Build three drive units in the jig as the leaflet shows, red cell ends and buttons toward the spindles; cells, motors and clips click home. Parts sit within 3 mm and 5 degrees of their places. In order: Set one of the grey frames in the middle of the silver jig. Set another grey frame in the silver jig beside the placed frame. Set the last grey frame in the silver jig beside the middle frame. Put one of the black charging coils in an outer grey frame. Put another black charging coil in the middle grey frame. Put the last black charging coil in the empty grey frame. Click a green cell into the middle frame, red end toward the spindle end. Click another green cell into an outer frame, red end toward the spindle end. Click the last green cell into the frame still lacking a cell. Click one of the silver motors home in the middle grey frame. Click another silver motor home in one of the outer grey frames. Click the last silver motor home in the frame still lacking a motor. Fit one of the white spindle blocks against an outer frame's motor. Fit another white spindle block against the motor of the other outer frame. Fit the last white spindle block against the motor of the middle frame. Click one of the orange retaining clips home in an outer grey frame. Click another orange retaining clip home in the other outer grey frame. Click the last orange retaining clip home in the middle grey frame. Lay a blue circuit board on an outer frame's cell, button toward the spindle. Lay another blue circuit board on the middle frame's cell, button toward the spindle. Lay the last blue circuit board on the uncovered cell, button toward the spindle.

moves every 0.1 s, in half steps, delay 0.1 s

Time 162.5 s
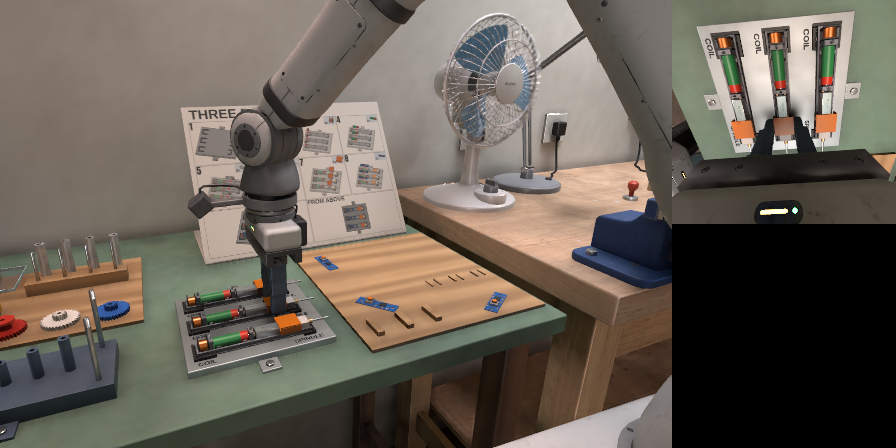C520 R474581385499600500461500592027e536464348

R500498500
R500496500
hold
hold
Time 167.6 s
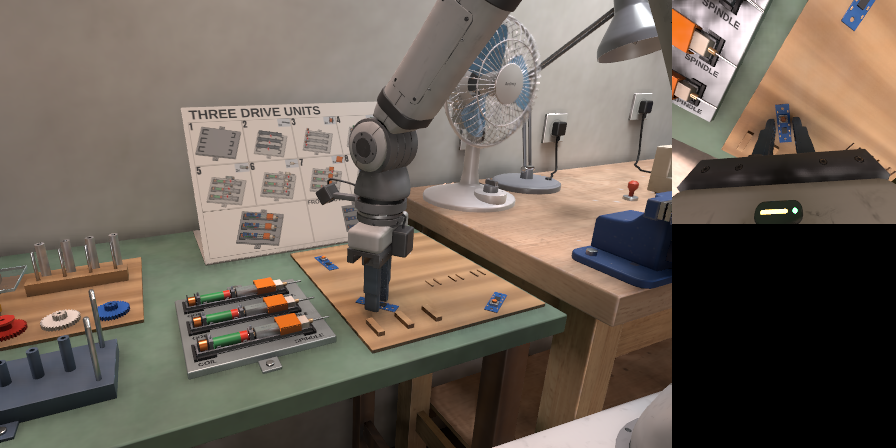C520 R511585391499600500547500588020e555456348

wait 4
R500502500
hold
hold
R500502500500500500510
R500502500500500500508
hold
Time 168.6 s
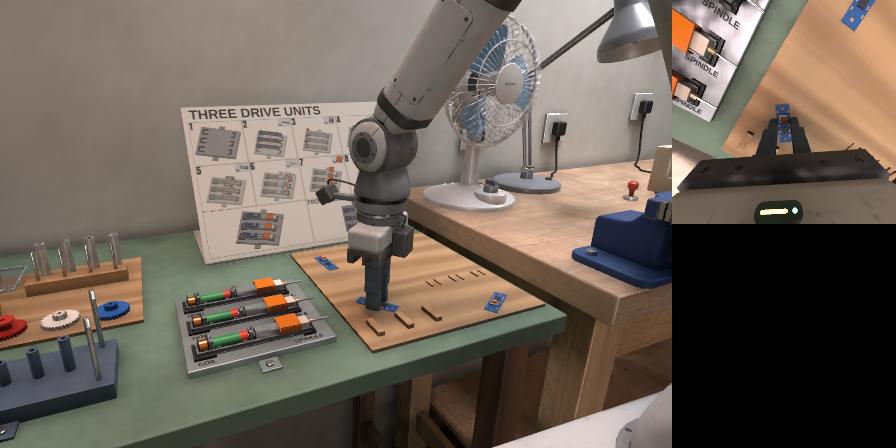C520 R511585391499600500547500588019e555456348

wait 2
R500498500
R500488500
R500472500
R500464500
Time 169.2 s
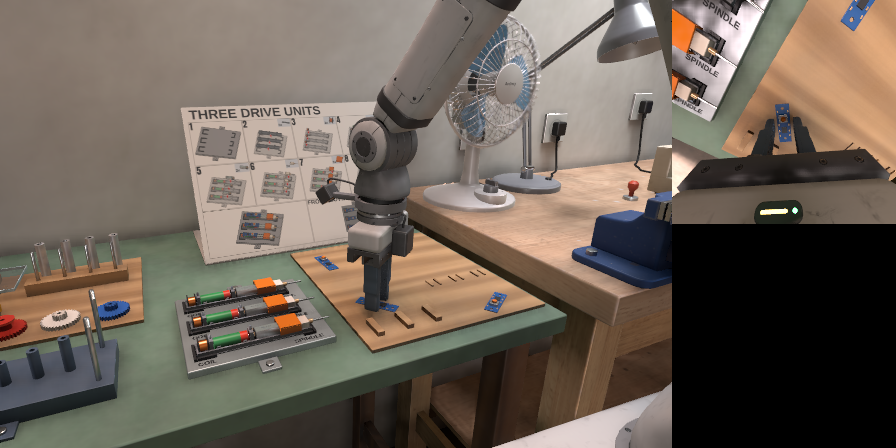C520 R511584391499600500547501588026e555456347

R500462500
R500470500
R500480500
R500490500
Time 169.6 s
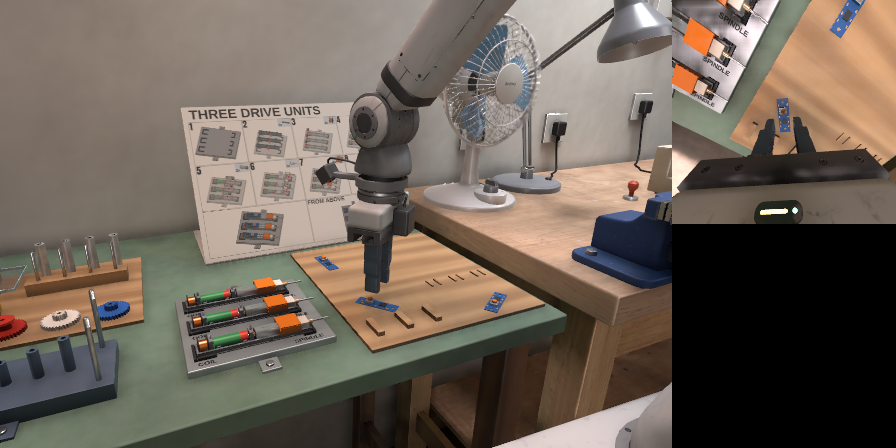C520 R511576391499600500547501588026e560454343

hold
hold
hold
R500512500
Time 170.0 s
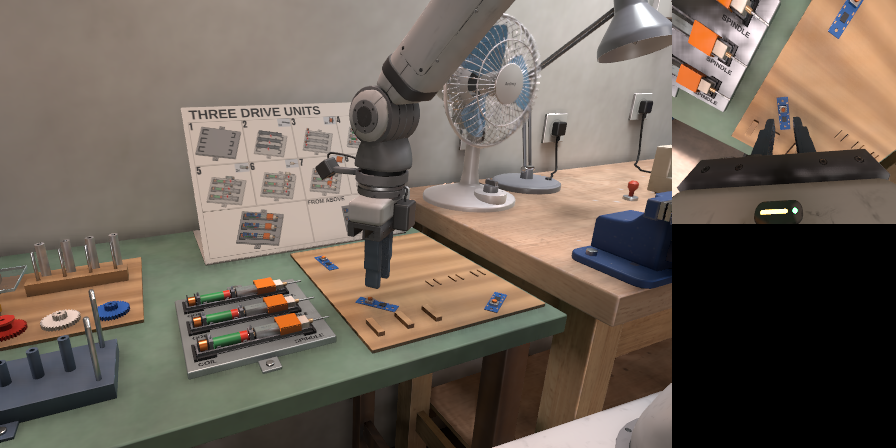C520 R511575391499600500547501588026e560454343

R500524500
R500532500
R500534500
R501530498
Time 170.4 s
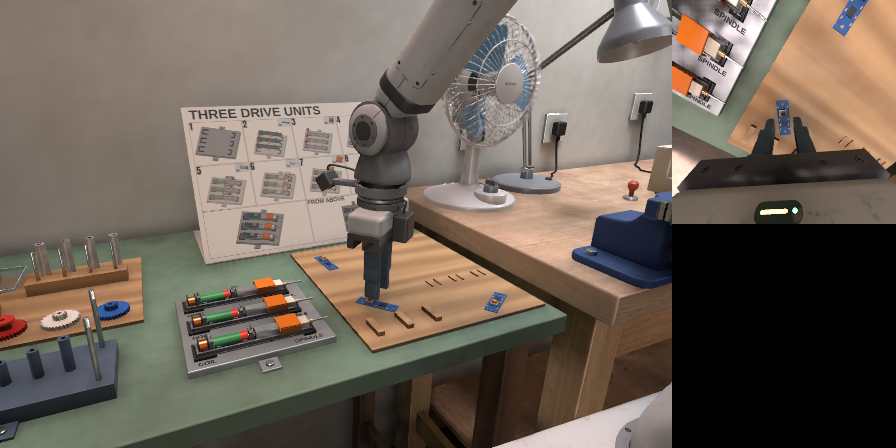C520 R511581391499600500547501588026e557455346

R500522497
R498514499
R500508500
hold
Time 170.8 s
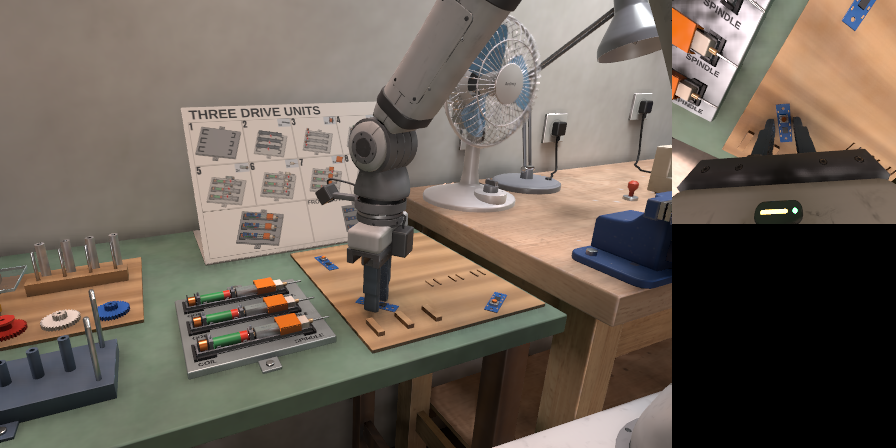C520 R511585391499600500547501588026e555456348

R500504500500500500474
hold
hold
hold
R502504501
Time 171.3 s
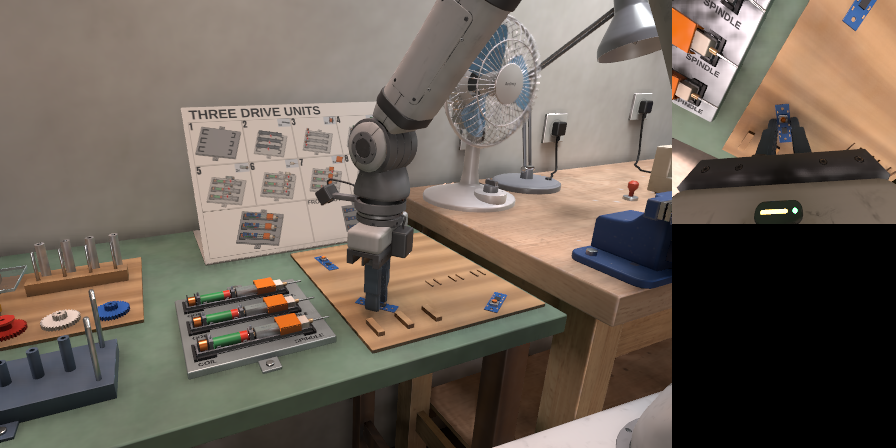C520 R511585391499600500547501588018e555456348

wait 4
R500498500
R500488500
R498470499500502500500
R497458498500506500500
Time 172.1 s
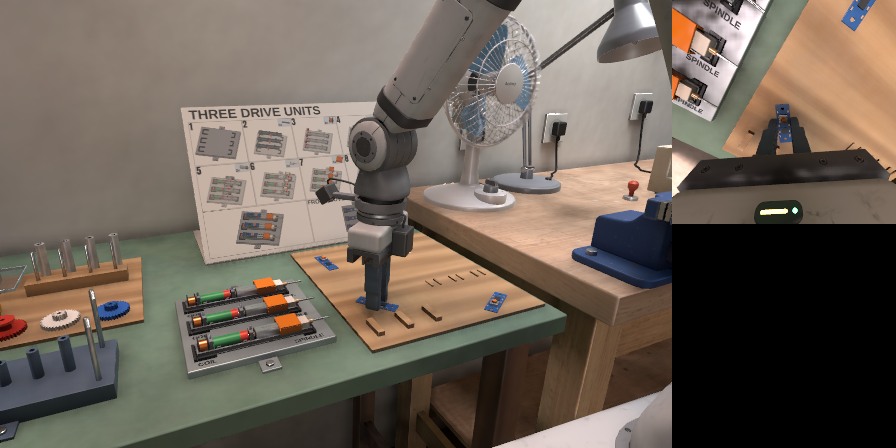C520 R511583391499600500547501588018e556456346

R483462492500522500500
R469474484500542500500
R452488473500564500500
R437496467500582500500
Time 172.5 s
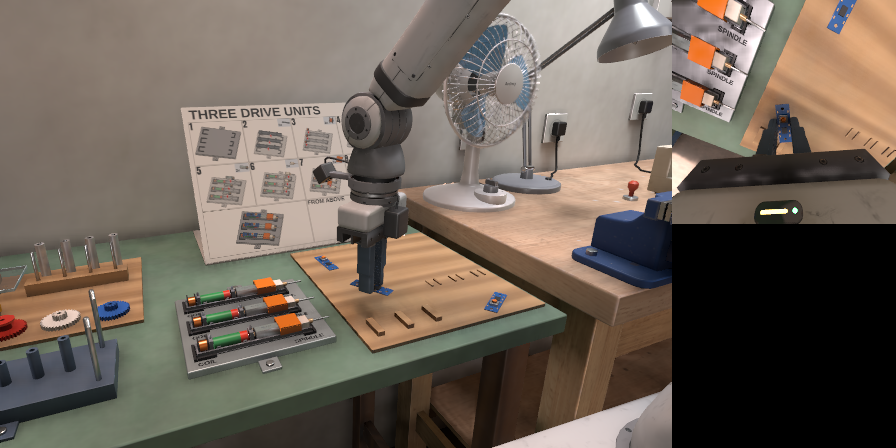C520 R507577389499600500561500579018e558454343

R431500462499592502500
R428500462499596502500
R429500460499598502500
R428500462499598502500
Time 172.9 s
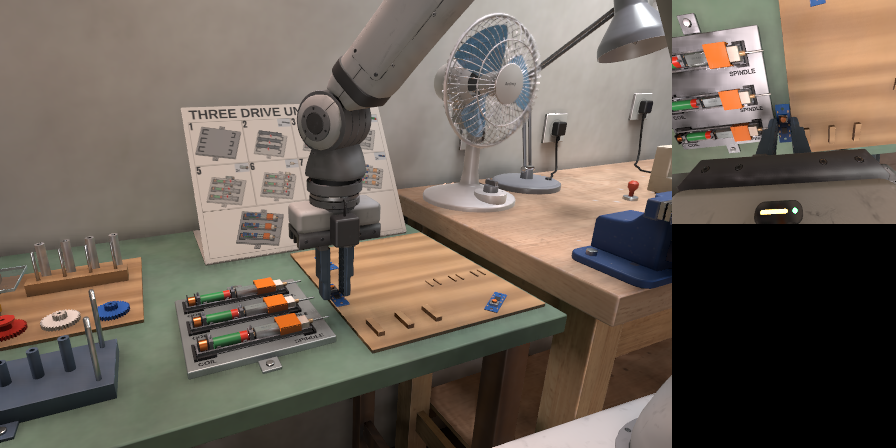C520 R494576381500600500596500527018e551456342

R429500461499598502500
R429500461499598502500
R429500460499598502500
R431500462499596502500
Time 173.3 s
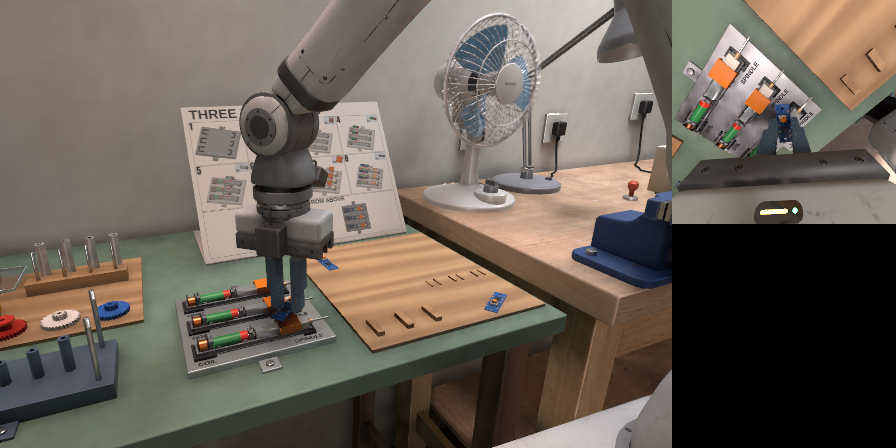C520 R477576372500600500586500449018e541460340

R439500465500584500500
R451500472500568500500
R468498483499546502500
R485498491499524502500
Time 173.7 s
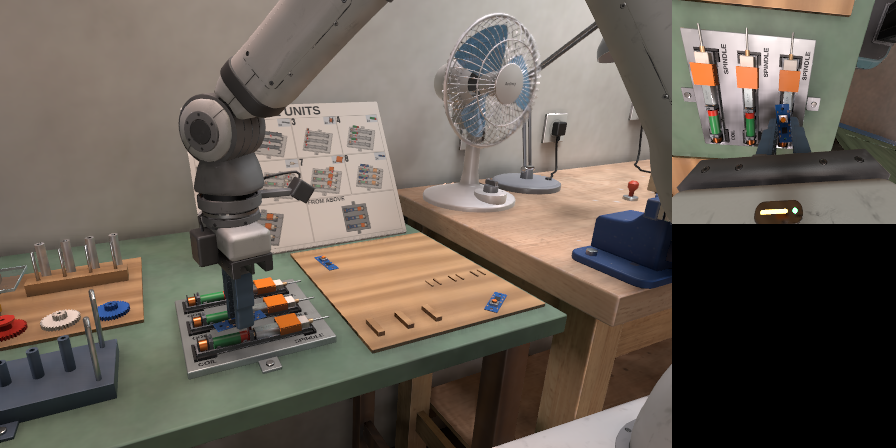C520 R465576366500600500549500413018e535462339

R494500498500510500500
hold
R500500500
hold
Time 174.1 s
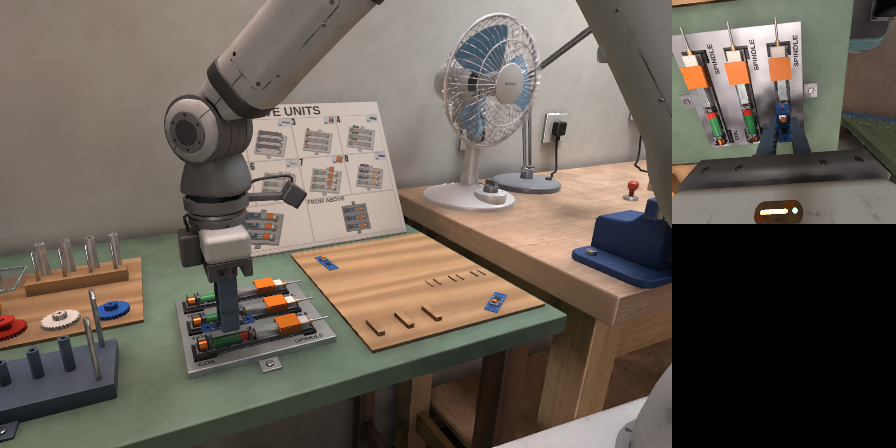C520 R463576365500600499538499408018e534463339

hold
hold
R503506500
R503510500
R501512498
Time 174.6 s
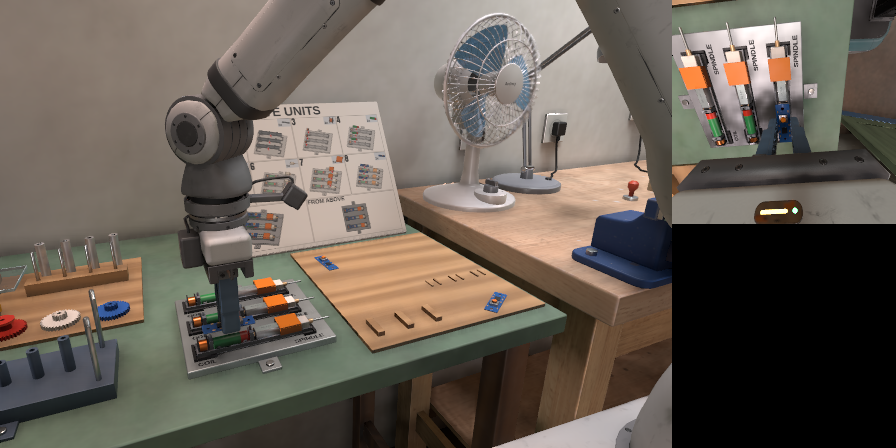C520 R464577364500600499538499408018e534463339

R500510500
R500510500
R500510500
hold
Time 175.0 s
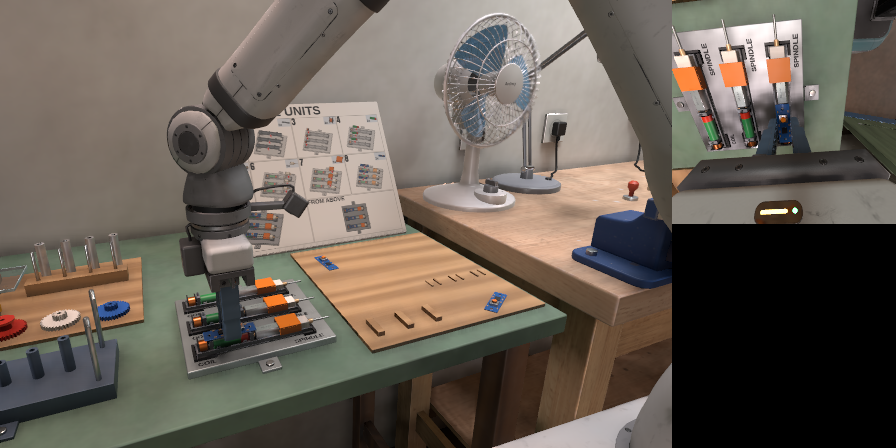C520 R464579364500600499538499408018e533464339

hold
R500502500500500500512
hold
hold
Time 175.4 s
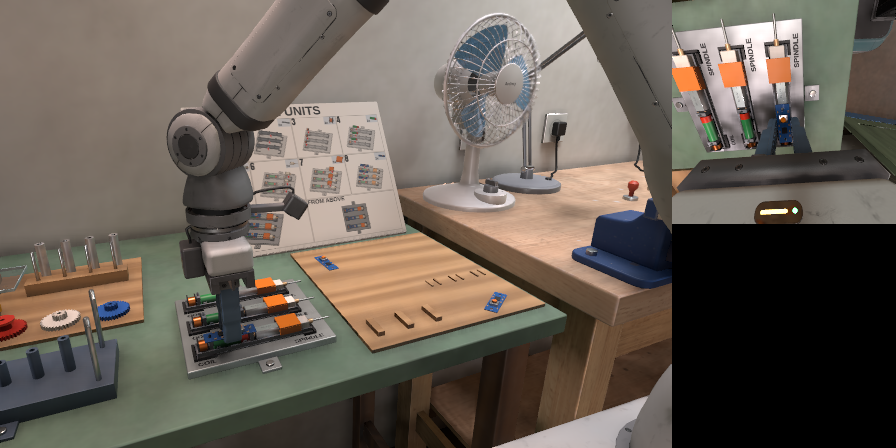C520 R464580364500600499538499408028e532464339

hold
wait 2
R500492500
R503486500
R507480501500498500500
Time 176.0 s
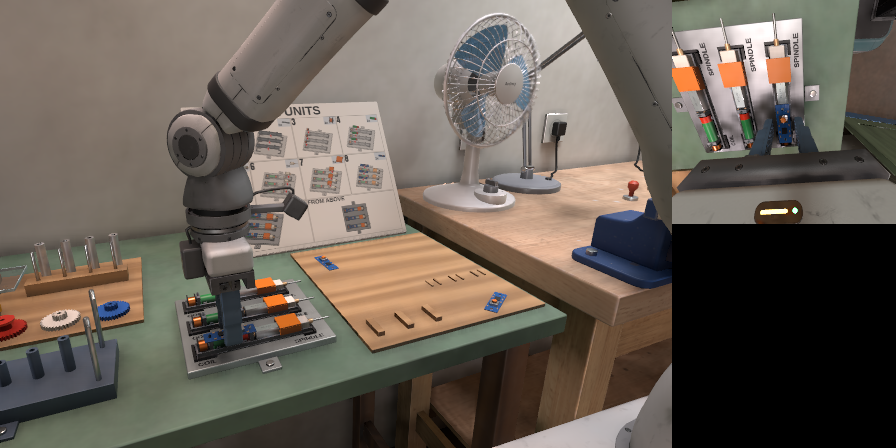C520 R464579364500600499538499408030e533464339

R516478505500496500496
R545484514500492500500
R578494523500486500500
R605500531500480500500
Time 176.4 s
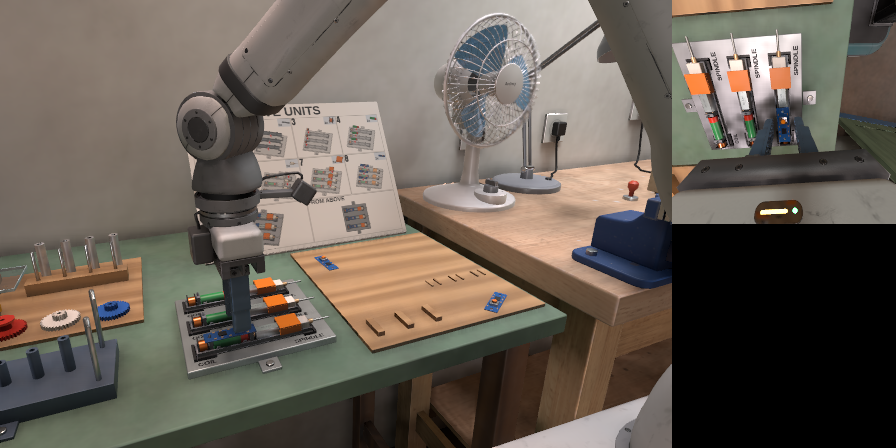C520 R468576366500600499541499409026e537461339

R621500536500478500500
R627500538500476500500
R630498538500476500500
R632500539501476498500
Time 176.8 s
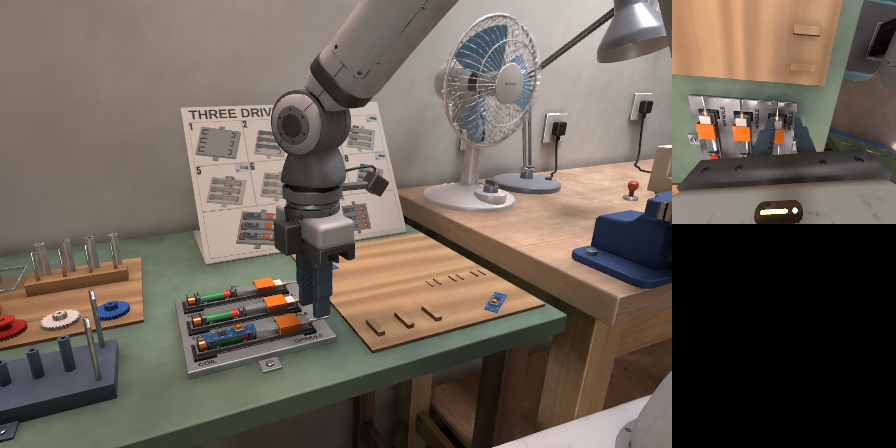C520 R492576373499600499555500416026e552455338

R632500539501476498500
R632500539501476498500
R632500539501476498500
R632500539501476498500
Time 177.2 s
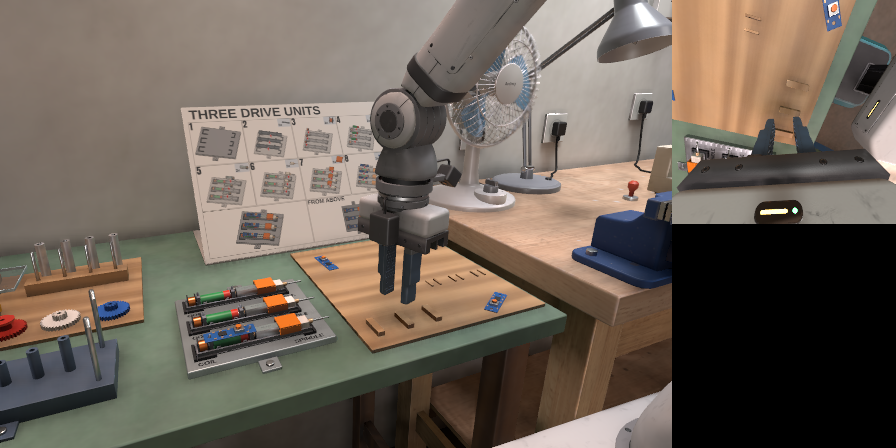C520 R524576382499600500570501429026e570451334

R627498538501476498500
R615498534501480498500
R596500529500482497500
R562500521500488497500
